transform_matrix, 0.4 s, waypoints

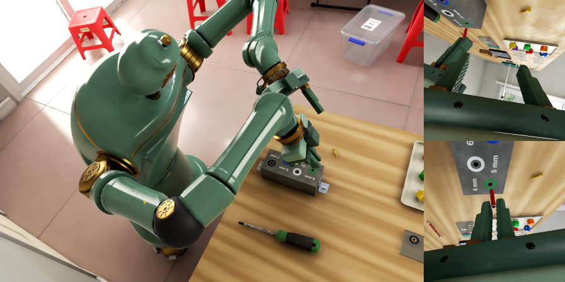R 675 -14 101, 46 8 -88, -17 99 0, 8. L 632 89 137, 71 -46 -53, 52 85 -4, 70. Camera 712 -437 781, -37 48 -79, 91 37 -19
right matrix: -0.871 -0.168 0.462 0.675 -0.147 0.986 0.082 -0.014 -0.469 0.003 -0.883 0.101; gripper: 0.008
left matrix: -0.467 0.522 0.713 0.632 0.247 0.852 -0.462 0.089 -0.849 -0.040 -0.527 0.137; gripper: 0.070

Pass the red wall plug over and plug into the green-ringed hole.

right matrix: -0.874 -0.170 0.455 0.675 -0.148 0.985 0.084 -0.014 -0.463 0.006 -0.886 0.091; gripper: 0.000
left matrix: -0.467 0.522 0.713 0.631 0.247 0.852 -0.462 0.088 -0.849 -0.040 -0.527 0.138
